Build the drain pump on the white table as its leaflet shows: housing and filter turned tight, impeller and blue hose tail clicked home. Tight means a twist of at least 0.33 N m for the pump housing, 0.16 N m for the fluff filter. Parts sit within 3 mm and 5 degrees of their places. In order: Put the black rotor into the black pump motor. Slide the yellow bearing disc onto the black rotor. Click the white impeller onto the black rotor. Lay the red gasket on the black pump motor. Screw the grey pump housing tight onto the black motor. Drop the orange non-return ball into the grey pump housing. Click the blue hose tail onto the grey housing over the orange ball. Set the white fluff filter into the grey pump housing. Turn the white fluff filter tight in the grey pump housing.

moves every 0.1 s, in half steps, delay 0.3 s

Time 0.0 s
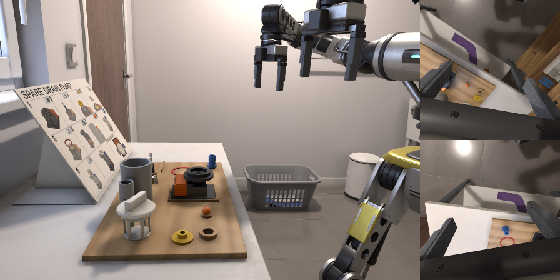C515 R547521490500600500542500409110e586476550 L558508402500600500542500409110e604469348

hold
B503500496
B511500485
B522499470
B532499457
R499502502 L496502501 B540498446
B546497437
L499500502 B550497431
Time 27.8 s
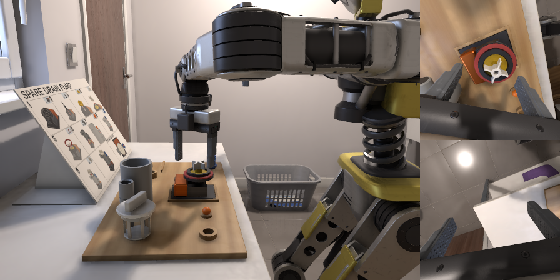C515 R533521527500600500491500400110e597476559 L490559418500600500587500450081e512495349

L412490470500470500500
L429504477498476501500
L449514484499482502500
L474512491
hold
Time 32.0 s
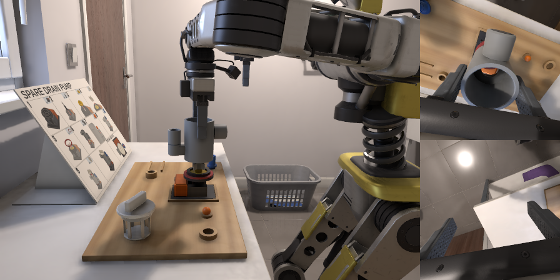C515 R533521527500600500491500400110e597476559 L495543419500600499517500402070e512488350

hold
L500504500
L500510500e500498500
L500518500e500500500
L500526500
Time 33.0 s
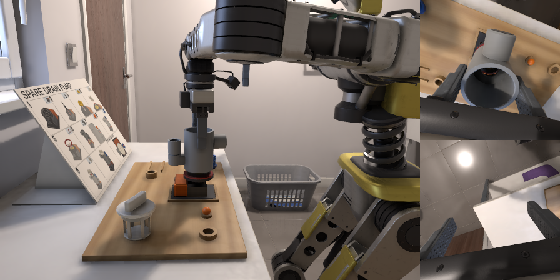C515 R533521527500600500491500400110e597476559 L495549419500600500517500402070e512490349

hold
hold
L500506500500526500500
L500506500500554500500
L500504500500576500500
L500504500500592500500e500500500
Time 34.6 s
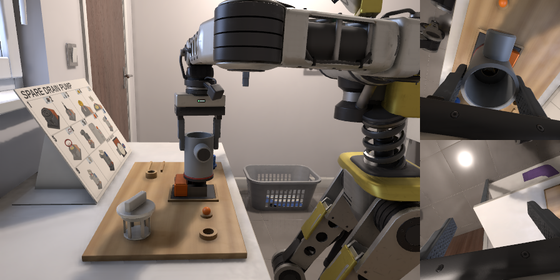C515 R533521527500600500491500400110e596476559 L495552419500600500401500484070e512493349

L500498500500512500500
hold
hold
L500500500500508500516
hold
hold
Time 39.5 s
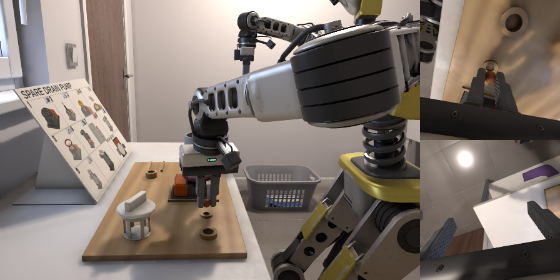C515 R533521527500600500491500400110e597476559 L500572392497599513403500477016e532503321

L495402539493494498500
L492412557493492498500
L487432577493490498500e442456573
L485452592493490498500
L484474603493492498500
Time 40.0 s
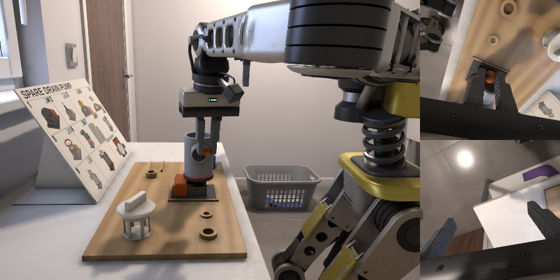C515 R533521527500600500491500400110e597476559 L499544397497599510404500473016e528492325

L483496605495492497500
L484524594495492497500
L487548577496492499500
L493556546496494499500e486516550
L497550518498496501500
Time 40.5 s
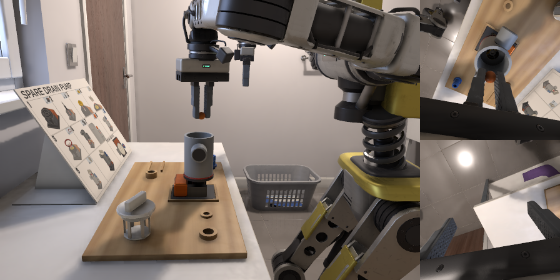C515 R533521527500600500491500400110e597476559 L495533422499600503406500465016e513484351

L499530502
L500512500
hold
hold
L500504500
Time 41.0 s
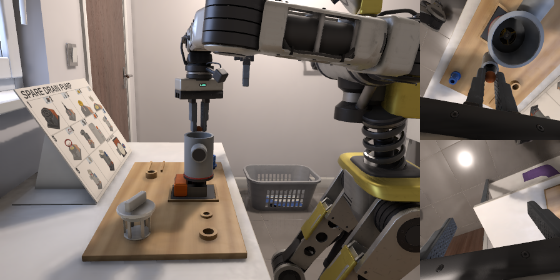C515 R533521527500600500491500400110e597476559 L494544434500600500408500461016e509488363

L500508500
L500516500
L500518500
L500514500
L500506500500498500510
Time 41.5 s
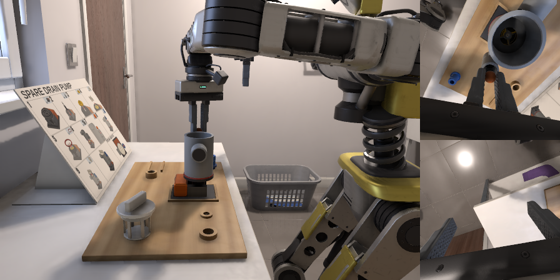C515 R533521527500600500491500400110e597476559 L494546434500600500408500461016e508489363

L502502499499498498507
hold
hold
hold
hold
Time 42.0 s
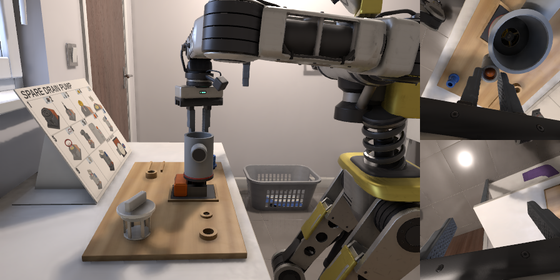C515 R533521527500600500491500400110e597476559 L494549434500600500408500460023e508490363

hold
L505486517
L512474540
L520482567
L525498586501500502515
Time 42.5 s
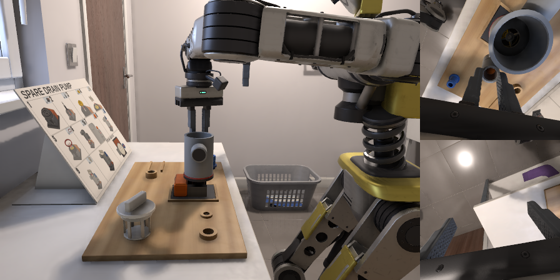C515 R533521527500600500491500400110e597476559 L494548434500600500408500460023e508490363

L528518594e499504590
L527536590
L521560571
L514576548
L507574525
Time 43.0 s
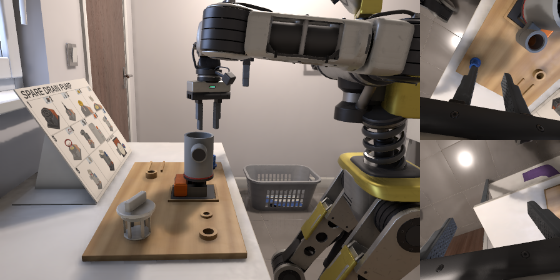C515 R533521527500600500491500400110e597476559 L500548455500600500408500460038e507489381

L503558510
L501532502
hold
L500500500
hold
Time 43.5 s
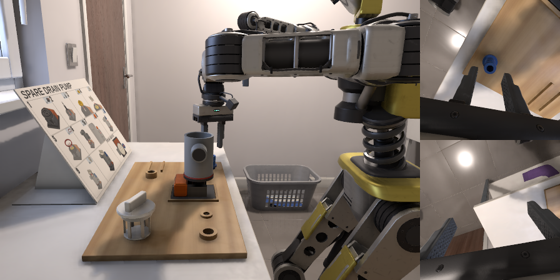C515 R533521527500600500491500400110e597476559 L503565464500600500408500460038e509499393

L500502500
L500510500
L499520498
L500532500e502508506
L500540500e502514508
L500536500
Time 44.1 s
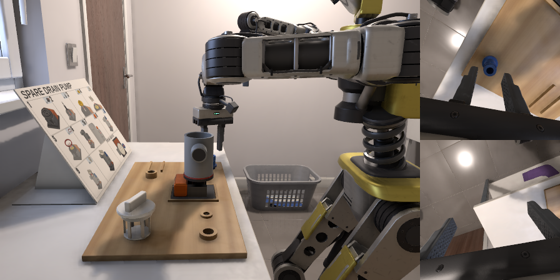C515 R533521527500600500491500400110e597476559 L503567464500600500408500460038e509500393

L499530498
L500520500
L500510500
hold
hold
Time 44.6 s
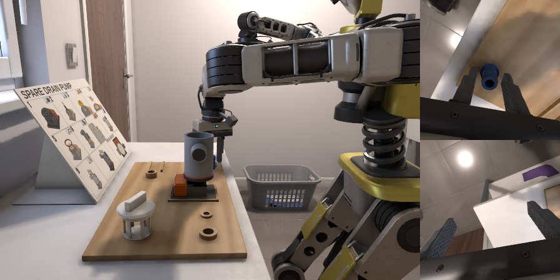C515 R533521527500600500491500400110e597476559 L503576464500600500408500460038e510504394

L500500500500500500462
hold
hold
hold
hold
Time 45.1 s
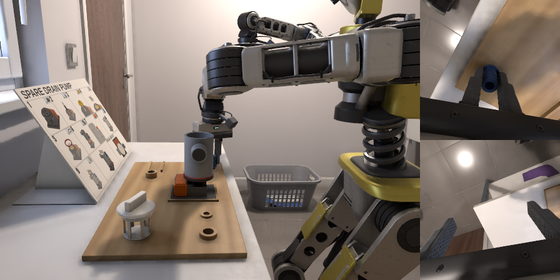C515 R533521527500600500491500400110e597476559 L503577464500600500408500460020e510505394

hold
L499468498
L498432492
L493408477
Re500498500 L488398460e491440455
L482400439e492438438
L477410421
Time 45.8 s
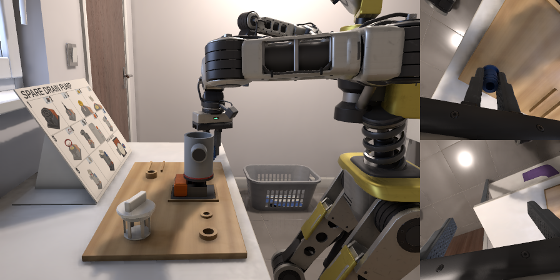C515 R533521527500600500491500400110e597476559 L503567463499600500408500460020e509502393

L473428408
L472446406
L478480425
L485510450
L493514475
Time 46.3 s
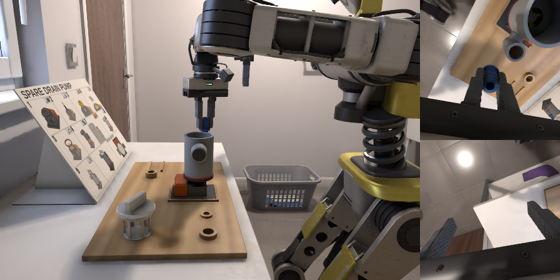C515 R533521527500600500491500400110e597476559 L497543443499600500408500460020e507488374

L498506492
hold
hold
L500506500
L500512500
L501518502
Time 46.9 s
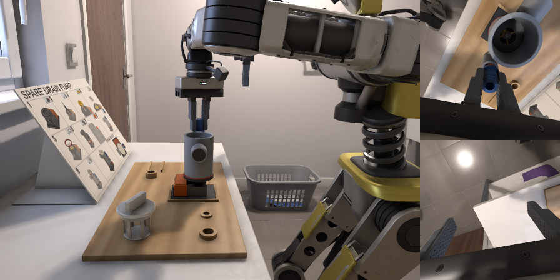C515 R533521527500600500491500400110e597476559 L494543434500600500408500460020e509488363

L501520502
L498520501
L500520500
L500526500
L499532498
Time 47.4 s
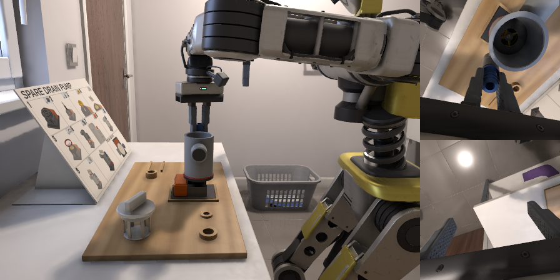C515 R533521527500600500491500400110e597476559 L494547434500600500408500460020e508490363

Le500506500
hold
L501520496
L501508496
L501502496499500498500
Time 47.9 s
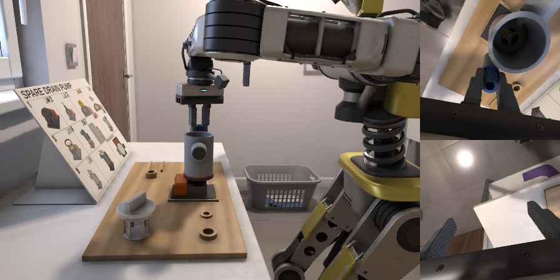C515 R533521527500600500491500400110e597476559 L494547434499600500408499460020e508490363

L499496498
hold
L500496500
hold
hold
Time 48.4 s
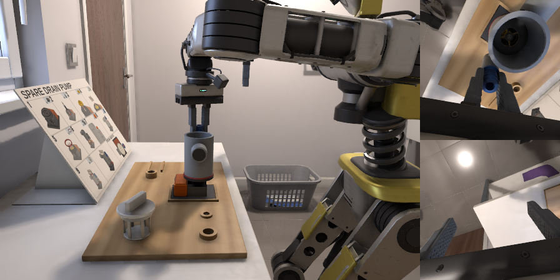C515 R533521527500600500491500400110e597476559 L494547434500600501408500460020e509489363

L500498500
L500500500498500499510
L500500500498500499508
hold
hold
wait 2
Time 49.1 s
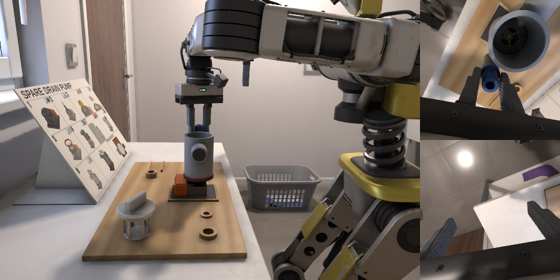C515 R533521527500600500491500400110e597476559 L494547434500600500408500460028e508489363

hold
L499468498
L498438492500498500500
L483438463500486500500
L468456428500472500540
L457488404500464500500e524492424
L454518395500462500500
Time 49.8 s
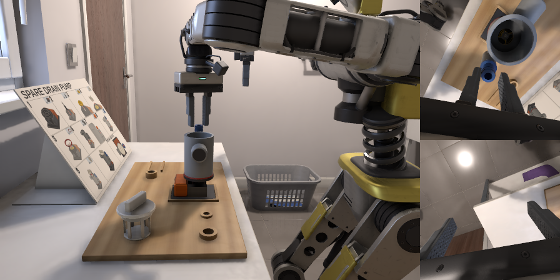C515 R533521527500600500491500400110e597476559 L493539432500600500409500458028e509486363

L454532393500464500500
L453536391500464500500
L451534391500464500500
L451534391498464501500e530514452
L454538395498464501500e526512461
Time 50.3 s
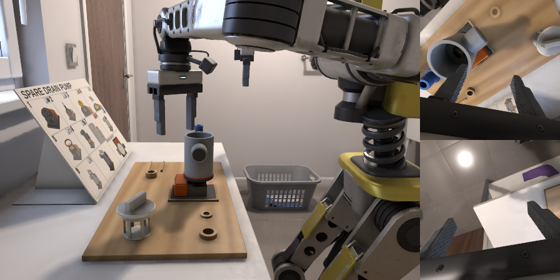C515 R533521527500600500491500400110e597476559 L481540405500600500428500430068e515486344

L457542404500466500500e522518468
L469552432500470500500e517520478
L483554463499478502500
L494534485499488502500
hold
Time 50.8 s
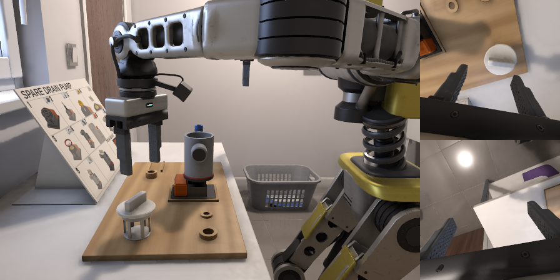C515 R533521527500600500491500400110e597476559 L469550377501600500456501410068e523492331

L500500500500500500500
hold
L501502502
L502512501
L502524499
L499532498
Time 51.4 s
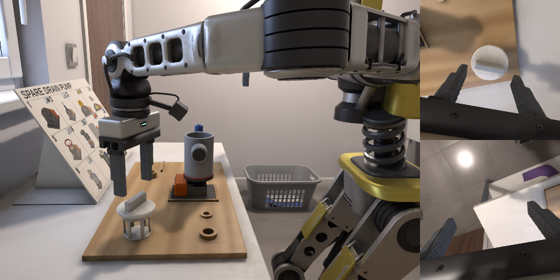C515 R533521527500600500491500400110e597476559 L467557374500600500463500407068e524494329

L500532500
L501524502
L500512500
L500506500
hold
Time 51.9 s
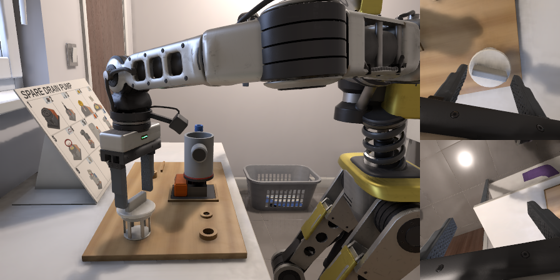C515 R533521527500600500491500400110e597476559 L468563374500600500463500407068e524497330

L500500500
L500500500500500500472
hold
L500500500
hold
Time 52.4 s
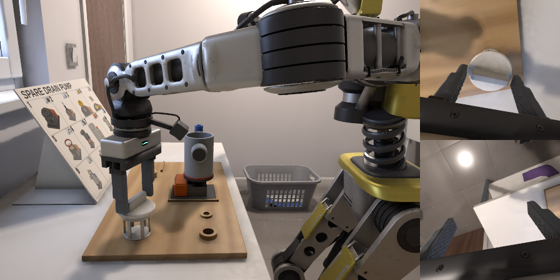C515 R533521527500600500491500400110e597476559 L468565374500600500463500407068e524498330

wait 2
L503470503500494500500
L505438509500490500500
L513414523500486500500
L524406539500482500500e497458505
L531406555500480500500e493456512
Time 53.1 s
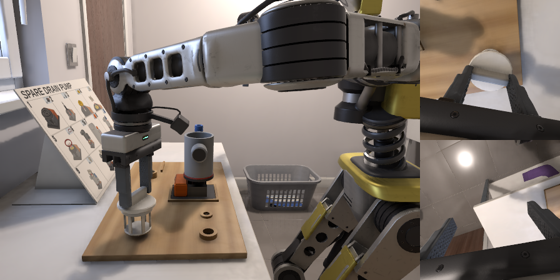C515 R533521527500600500491500400110e597476559 L468560374500600500465500406053e524497330

L539414568499480498500e489460520
L545424576499482498500e485464527
L548432584500482500500
L551440587500482500500
L553446589502480499500
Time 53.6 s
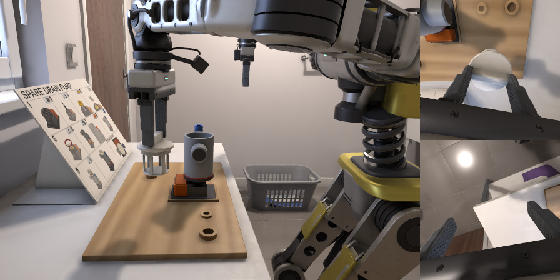C515 R533521527500600500491500400110e597476559 L476536388500600500482500402053e523487332

L553458589501480498500
L550476585499482498500e479472556
L535504563500486500500e487482539
L521528536502490499500e491504519
L508524514
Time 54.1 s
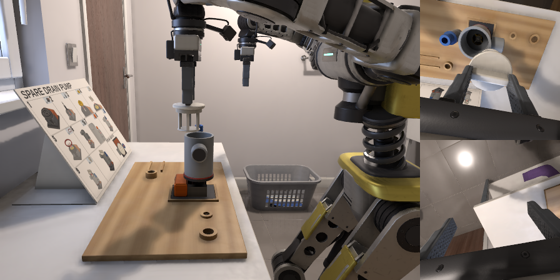C515 R533521527500600500491500400110e597476559 L491522412500600500500500400053e517478344

hold
L500500500
hold
hold
hold
L500506500
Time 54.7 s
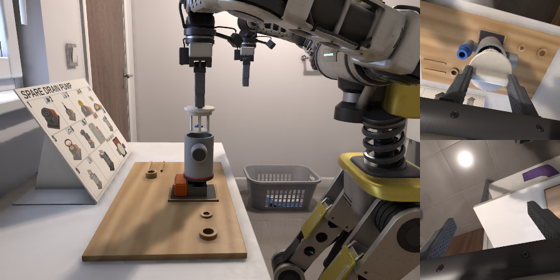C515 R533521527500600500491500400110e597476559 L495525419500600500506500400053e514477350

L498516499500502500500
L498530499
L500542500
L500546500
L500544500
L500532500
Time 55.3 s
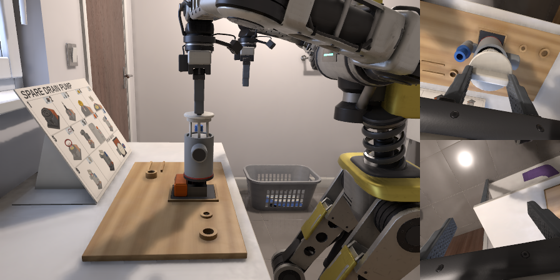C515 R533521527500600500491500400110e597476559 L494530419500600500505500400053e514479350

L500518500
L500508500
hold
hold
L500506500500534500500
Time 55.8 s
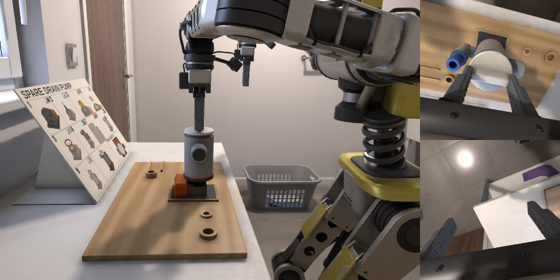C515 R533521527500600500491500400110e597476559 L495538419500600500505500400053e513483349

L500506500500570500500
L500506500500594500500e499504502
L500504500500608500500
L500504500500614500500
L500504500500616500500e498510501
L500504500500616500500
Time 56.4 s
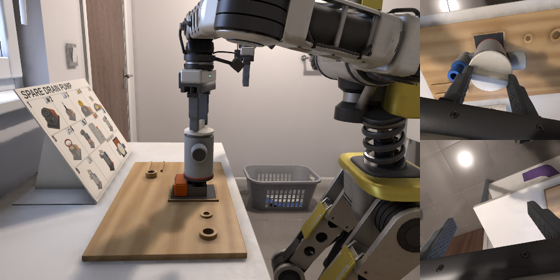C515 R533521527500600500491500400110e597476559 L495538419500600500462500408053e513484349

L500504500500616500500
L500504500500616500500e499504502
L500504500500616500500
L500504500500616500500
L500502500500616500500
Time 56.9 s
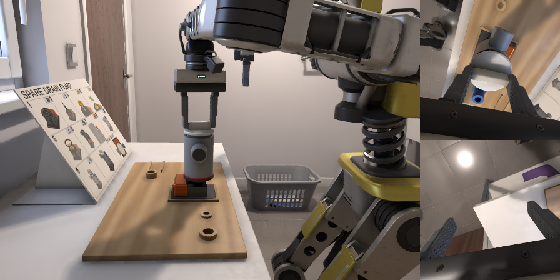C515 R533521527500600500491500400110e597476559 L495538419500600500400500491053e513487350

L499502498500612500500e500502500
L499502498500604500500
L500502500500586500500
L500502500500566500500
L500502500500544500500
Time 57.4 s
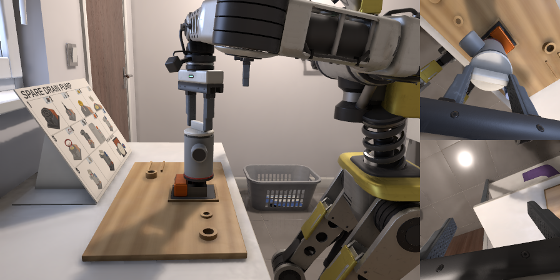C515 R533521527500600500491500400110e597476559 L495539419500600500445500584053e512488350

L500502500500524500513
hold
hold
L500500500500500500500
L500500500500494500500
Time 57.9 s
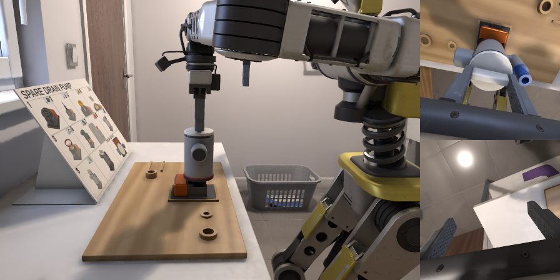C515 R533521527500600500491500400110e597476559 L495539419500600500498500600059e512489350

L500500500500466500500
L500500500500434500500e501494498
L500498500500408500500
L500498500500392500500
L498500501500386500500e501488502
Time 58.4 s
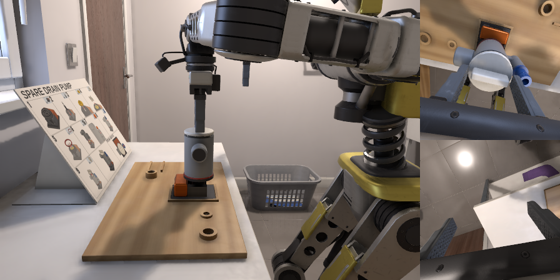C515 R533521527500600500491500400110e597476559 L495539419500600500487500599066e512490350

L499500502500386500500
L501500502500386500500
L500500500500386500500
L499500498500386500500e502488499
L500500500500386500500
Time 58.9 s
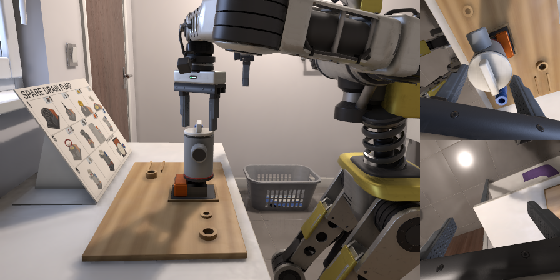C515 R533521527500600500491500400110e597476559 L495539419500600500410500544066e513487350

L500500500500386500500
L500500500500386500500
L500500500500390500500e502490499
L500500500500396500500
L500500500500414500500
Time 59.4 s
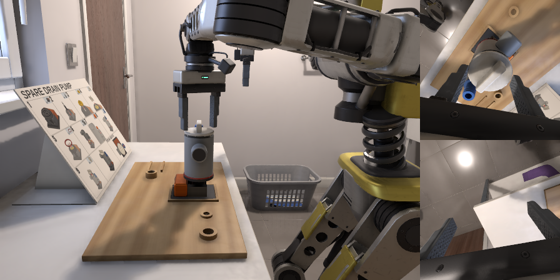C515 R533521527500600500491500400110e597476559 L495539419500600500420500440066e513486349

L500500500500434500500
L500500500500458500500
L500500500500478500474
L500500500500490500500
hold
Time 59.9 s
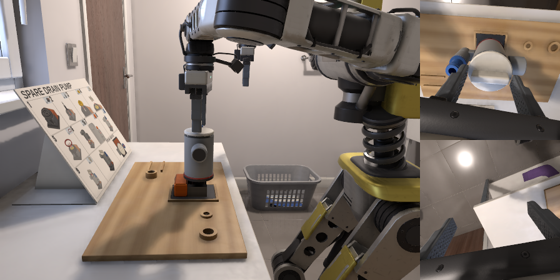C515 R533521527500600500491500400110e597476559 L495539419500600500495500400066e513484350

hold
hold
hold
L500500500500534500500
L500500500500570500500e500500500
L500500500500594500500
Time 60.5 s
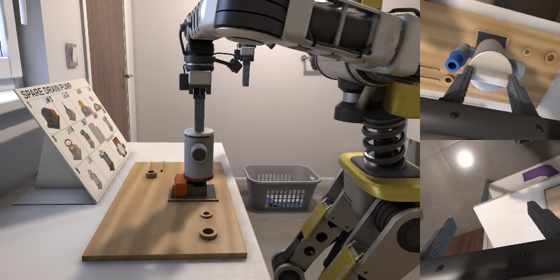C515 R533521527500600500491500400110e597476559 L495539419500600500506500400053e513484350

L500500500500608500500
L500500500500612500500e499506498
L500500500500612500500
L500500500500614500500
L500500500500614500500
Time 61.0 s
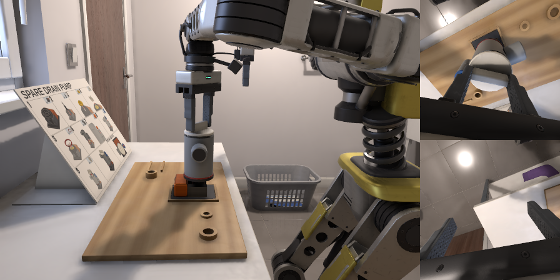C515 R533521527500600500491500400110e597476559 L495539419500600500434500425053e513485349

L500500500500614500500e500502500
L500500500500614500500
L500500500500614500500
L500500500500614500500
L500500500500610500500e500500500
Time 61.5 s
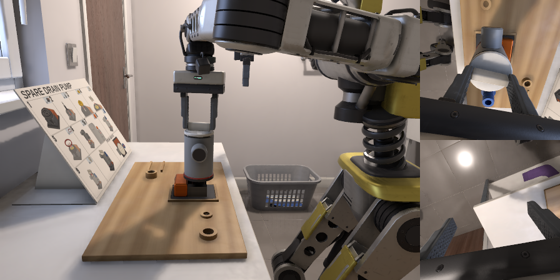C515 R533521527500600500491500400110e597476559 L495539419500600500403500523053e513487349

L500500500500602500500
L500500500500586500500
L500500500500566500500
L500500500500542500500
L500500500500522500513
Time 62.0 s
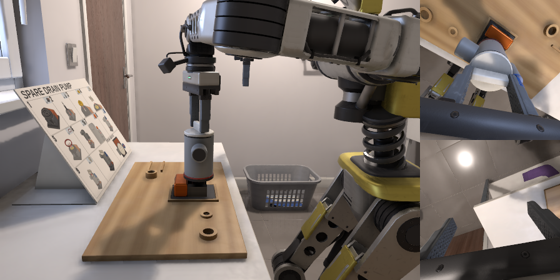C515 R533521527500600500491500400110e597476559 L495539419500600500468500595053e512489349

L500500500500510500500
hold
hold
L500500500500494500500
L500500500500466500500
